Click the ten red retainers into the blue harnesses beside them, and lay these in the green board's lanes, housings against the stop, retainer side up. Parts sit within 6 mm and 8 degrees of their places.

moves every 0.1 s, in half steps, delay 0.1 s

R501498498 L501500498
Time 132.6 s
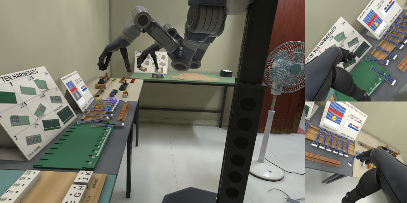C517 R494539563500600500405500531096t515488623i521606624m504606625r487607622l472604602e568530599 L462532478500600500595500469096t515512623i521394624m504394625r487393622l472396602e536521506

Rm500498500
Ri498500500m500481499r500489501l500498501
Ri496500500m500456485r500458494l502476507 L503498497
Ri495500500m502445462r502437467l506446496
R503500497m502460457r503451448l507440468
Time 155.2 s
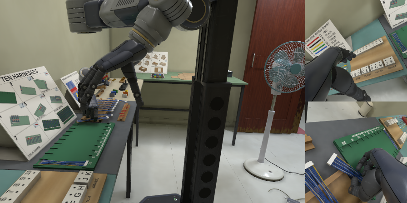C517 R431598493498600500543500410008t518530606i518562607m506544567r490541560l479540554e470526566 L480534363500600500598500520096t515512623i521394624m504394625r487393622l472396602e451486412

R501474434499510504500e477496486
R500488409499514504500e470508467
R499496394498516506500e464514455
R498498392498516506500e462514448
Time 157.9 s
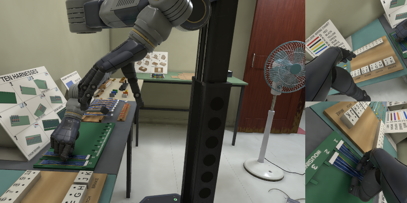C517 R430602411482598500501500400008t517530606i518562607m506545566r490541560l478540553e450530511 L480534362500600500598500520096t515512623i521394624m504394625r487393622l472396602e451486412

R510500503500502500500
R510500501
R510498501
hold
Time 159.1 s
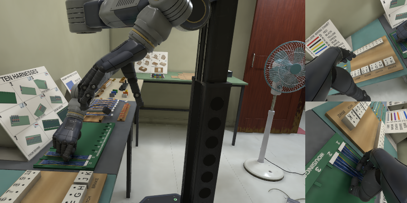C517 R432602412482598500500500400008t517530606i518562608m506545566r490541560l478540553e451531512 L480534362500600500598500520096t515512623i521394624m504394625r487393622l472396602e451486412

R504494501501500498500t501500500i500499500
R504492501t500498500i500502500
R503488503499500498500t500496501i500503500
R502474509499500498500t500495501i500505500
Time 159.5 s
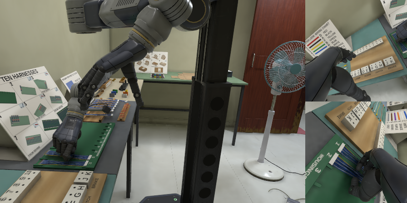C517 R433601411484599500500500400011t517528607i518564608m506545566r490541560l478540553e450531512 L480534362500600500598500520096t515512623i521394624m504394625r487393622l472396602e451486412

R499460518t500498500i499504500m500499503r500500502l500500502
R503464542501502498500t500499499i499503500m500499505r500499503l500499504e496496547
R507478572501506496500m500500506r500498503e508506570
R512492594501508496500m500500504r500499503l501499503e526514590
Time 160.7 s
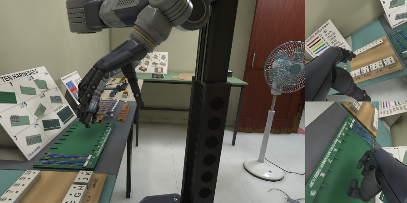C517 R437594467489599501487499401016t517525606i517568608m506544574r490540566l479539560e472529564 L480534363500600500598500520096t515512623i521394624m504394625r487393622l472396602e451486412

R514500611501508496500
R514500609501506496500
R512500609501508496500
R510500608501508496500
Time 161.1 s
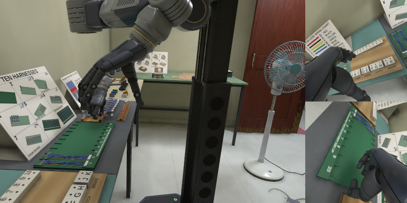C517 R439594491491600501481499402016t517525606i517568608m506544574r490540566l479539560e483517580 L480534363500600500598500520096t515512623i521394624m504394625r487393622l472396602e451486412

R510500608501506498500
R512500609501508498500
R513500607501508496500
R513500607499506496500
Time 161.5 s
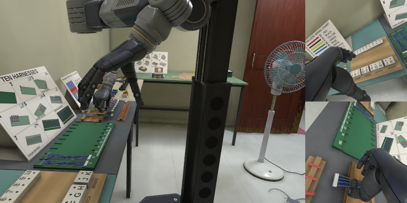C517 R440594516493600502475500403016t517525606i517568608m506544574r490540566l479539560e497507588 L480534363500600500598500520096t515512623i521394624m504394625r487393622l472396602e451486412

R513500607499506498500
R513500607501508498500
R513500607501508498500e552492498
R511500606501506498500e540492498
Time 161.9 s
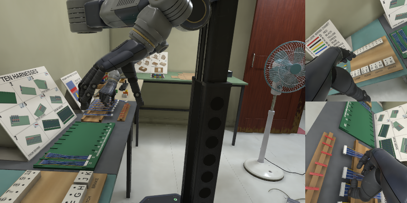C517 R442594539495600501469499405016t517525606i517568608m506544574r490540566l479539560e513506588 L480534363500600500598500520096t515512623i521394624m504394625r487393622l472396602e451486413

R511500606501506498500e525488500
R513500605499508496500e511480505
R513498607499508496500e502478507
R513498607501508498500e501486504
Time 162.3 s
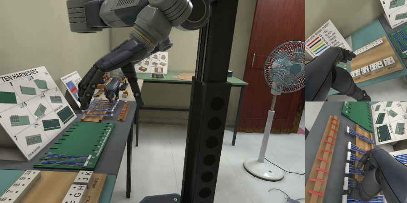C517 R444594563497600501464500407016t517525606i517568608m506544574r490540566l479539560e517502589 L480534363500600500598500519096t515512623i521394624m504394625r487393622l472396602e451486413

R513500607501508498500e498496501
R513500607501506498500e487502501
R512500603501506498500e481504501
R509508589501506498500e471512500
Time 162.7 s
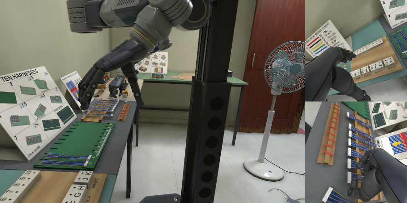C517 R446594587498600500459500409016t517525606i517568608m506544574r490540566l479539560e515502589 L480534363500600500598500520096t515512623i521394624m504394625r487393622l472396602e451486413

R508520570499506498500e463520498
R506532541
R504536518501502498500
R503524503
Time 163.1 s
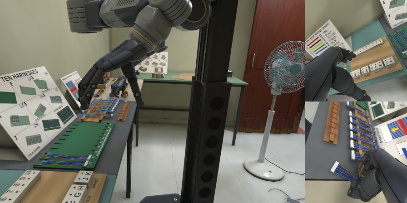C517 R447600597499600499456499410016t517525606i517568608m506544574r490540566l479539560e508508588 L480534363500600500598500520096t515512623i521394624m504394625r487393622l472396602e451486413

R504506499502500499500
R502498499
hold
hold
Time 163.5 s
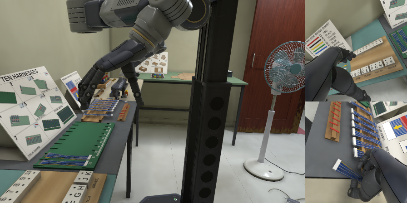C517 R447601597500600500456500410016t517525606i517568608m506544574r490540566l479539560e507508588 L480534363500600500598500520096t515512623i521394624m504394625r487393622l472396602e451486412

hold
R501498498
R499498496
hold
hold
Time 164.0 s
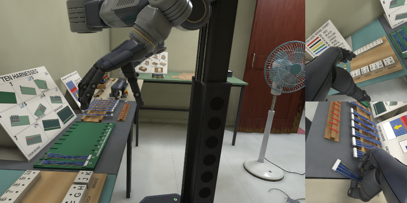C517 R447601597500600500456500410016t517525606i517568608m506544574r490540566l479539560e507508588 L480534363500600500598500520096t515512623i521394624m504394625r487393622l472396602e451486413

hold
R502506499
R502514499
R501516498500502500500
R501514498
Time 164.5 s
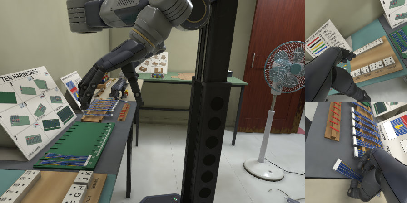C517 R447604597500600500456500410016t517525606i517568608m506544574r490540566l479539560e506510587 L480534363500600500598500520096t515512623i521394624m504394625r487393622l472396602e451486413

R502508499
hold
Rm500500501
hold
Rt500504500i500496500
Rt501505500
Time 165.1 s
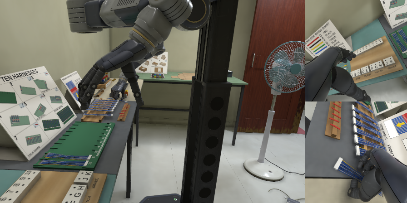C517 R446605597500600500456500410015t517525606i517568607m506543574r490540566l479539560e506511587 L480534363500600500598500520096t515512623i521394624m504394625r487393622l472396602e451486413

Ri501495500
Ri500496500
Rt500502500
Rt499498500i500499500
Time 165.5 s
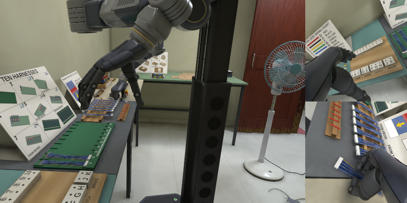C517 R447605597500600500456500410009t518529607i518563608m506543574r490540566l479539560e506511587 L480534363500600500598500520096t515512623i521394624m504394625r487393622l472396602e451486413

Rt500500499i501498499m500500497r500500498l500500498
Rr500500497l501500497
Rt500503499i500497499m500500497
Rm500500497r500500497l501501497
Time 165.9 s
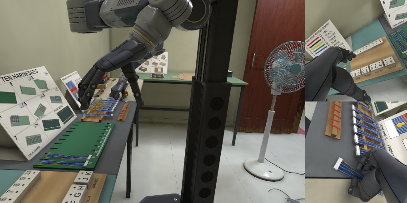C517 R447605597500600500456500410009t518529606i518563607m506543572r490540564l479539557e506511587 L480534363500600500598500520096t515512623i521394624m504394625r487393622l472396602e451486413

Rm500500497r500500497
Rm500500497r500500497
Rm500500497r500501498l500501498
R501496498m500501498
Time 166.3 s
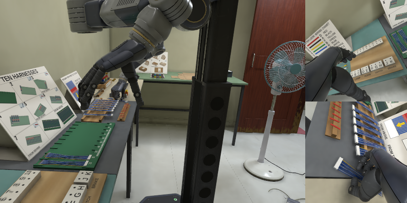C517 R447605597500600500456500410009t518529607i518563608m506544568r490540561l479540555e506511587 L480534363500600500598500520096t515512623i521394624m504394625r487393622l472396602e451486413

R501476498
R501454496501500502500t500501499r499501499e524468513
R502444484r499500500l500500501e534460513
R501446465501498502500m500500501e537462510
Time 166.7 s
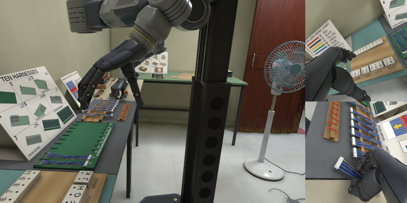C517 R446599596499600501456500410009t518530607i518563608m506544567r490541559l479541553e511505589 L480534363500600500598500520096t515512623i521394624m504394625r487393622l472396602e451486413

R497466435501494502500e532476504
R493488409499492502500e523488500
R491496394499492502500e515492500
R492498390499492502500e510490501
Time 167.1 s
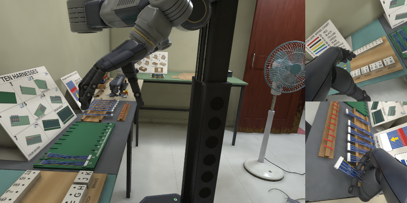C517 R445593581498600501460500408009t518529607i518563608m506544567r490541560l478541554e516501590 L480534363500600500598500520096t515512623i521394624m504394625r487393622l472396602e451486413

R493498388499492502500e495494503
R492498390501492504500e489496503
R490498390501492504500e476498504
R492498390499492502500e465498505
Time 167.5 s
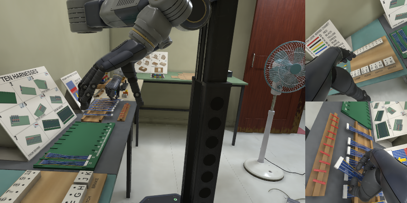C517 R444593557496600502465500406009t518529607i518563608m506544567r490541560l478541554e514500590 L480534363500600500598500520096t515512623i521394624m504394625r487393622l472396602e451486413

R492498390499492502500e455500505
R492498390499492502500e443498503
R492498390501492504500e429496502
R492498390501492504500e412496495
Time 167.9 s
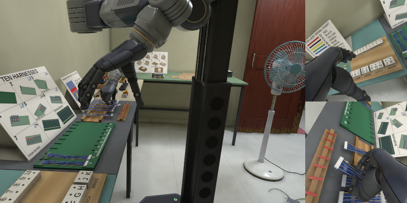C517 R442593532495600502471500404009t518529607i518563608m506544567r490541560l478541554e501499591 L480534363500600500598500520096t515512623i521394624m504394625r487393622l472396602e451486413

R492498390499490502500e401494490
R492498390499490502500e413518479
R492498390499492502500e436546470
R492496390499494504500e444556462
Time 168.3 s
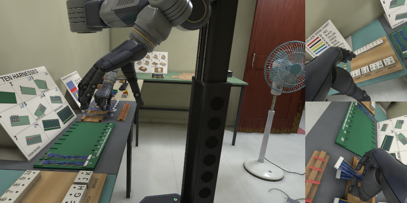C517 R440593508493600502478500402009t518529607i518563608m506544567r490541560l478541554e483502586 L480534363500600500598500520096t515512623i521394624m504394625r487393622l472396602e451486413

R492498390501494504500e444558456
R492498390501492502500e446564446
R492500392499492502500e450566439
R492500392499492504500e450562431
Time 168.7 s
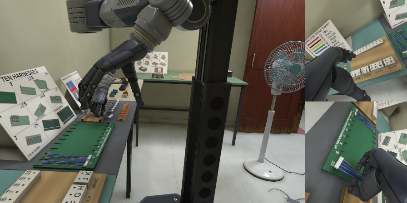C517 R439593484492600502484500401009t518529607i518563608m506544567r490541560l478541554e471516574 L480534363500600500598500520096t515512623i521394624m504394625r487393622l472396602e451486412

R492498392501492504500
R492498392501492504500t499501499
R492498392499492504500i501496498
R492498390499492502500m500500499
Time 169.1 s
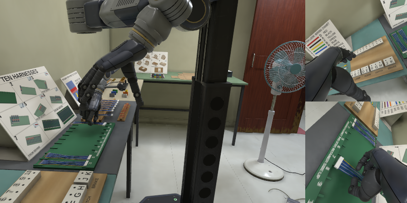C517 R437593460489599501490500400009t518529607i518563608m506544567r490541560l478541554e460526556 L480534363500600500598500520096t515512623i521394624m504394625r487393622l472396602e451486412

R492498392499492502500r500501499l500500499
R492500392499492504500t499502499e452504402
R491500394499492504500e454496401
R492500400499492504500e464492403
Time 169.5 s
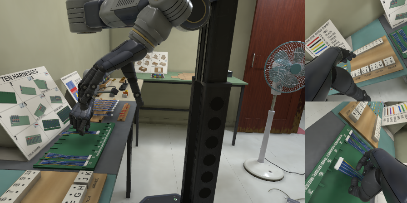C517 R435593436488599501497501400009t517529607i518563608m506544567r490542559l478541553e450528534 L480534362500600500598500520096t515512623i521394624m504394625r487393622l472396602e451486412

R494514424497494503500e479496424
R495530451497496505500
R497540479
R499538496
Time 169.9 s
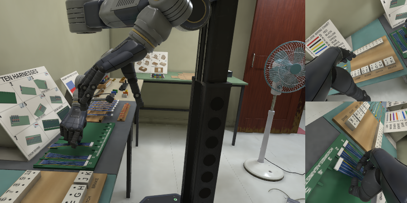C517 R435598421486599500501500400009t517529607i518563608m506544567r490542559l478541553e449529521 L480534362500600500598500520096t515512623i521394624m504394625r487393622l472396602e451486412

R499522502i500497499
R501506502499500502500t500501498l501500501
Rm500500501r500500501
hold
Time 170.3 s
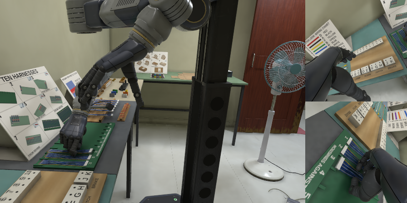C517 R434602421485599500501500400009t517529607i518563608m506544567r490542559l479541554e449530521 L480534362500600500598500520096t515512623i521394624m504394625r487393622l472396602e451486412

Rt500501499r500499501l500499501
hold
R501498502
hold
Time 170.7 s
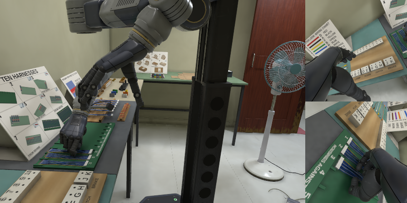C517 R434602421485599500501500400009t517529606i518563608m506544567r490541560l478540555e450530521 L480534362500600500598500520096t515512623i521394624m504394625r487393622l472396602e451486412

R501498502
hold
hold
R502498499
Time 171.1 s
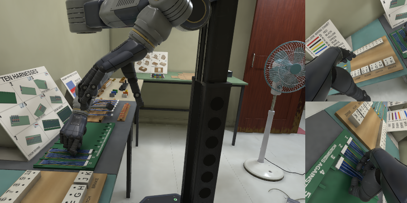C517 R434602421485599500501500400009t517529606i518563608m506544567r490541560l478540555e449530521 L480534362500600500598500520096t515512623i521394624m504394625r487393622l472396602e451486412

R503500497500502500500
R506500500
R510498503
R510498503
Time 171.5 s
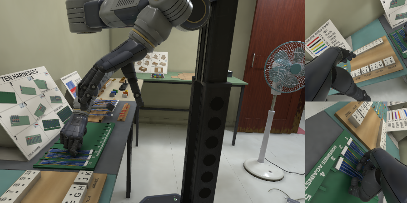C517 R435602420485599500500500400009t517529606i518563608m506544567r490541560l478540555e450531521 L480534362500600500598500520096t515512623i521394624m504394625r487393622l472396602e451486412

R510500503
hold
R504498501
hold
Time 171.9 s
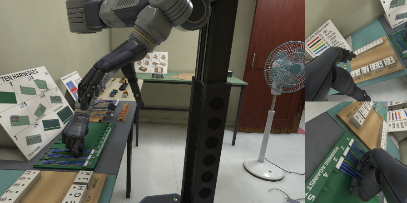C517 R436602421485599500500500400009t517529606i518563608m506544567r490541560l478540555e450531521 L480534362500600500598500520096t515512623i521394624m504394625r487393622l472396602e451486412

hold
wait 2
R502496501t500501500i500498500
R502494501t501500500i500499500
R501492502501502498500t500498500i500502500
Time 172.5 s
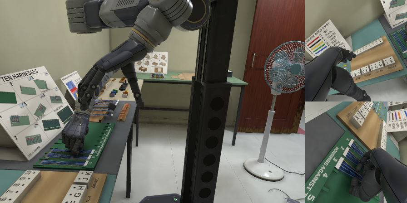C517 R436602420485599500500500400009t517529607i518563608m506544567r490541560l478540555e450531521 L480534362500600500598500520096t515512623i521394624m504394625r487393622l472396602e451486412

R501490502t500497500i500503500
R500476506499500498500t499496500i499505500m500500501r500500501
R500462516t500498500m500499503r500500502l500500502
R499464541501500498500m500499505r500499503l501499503e495486542
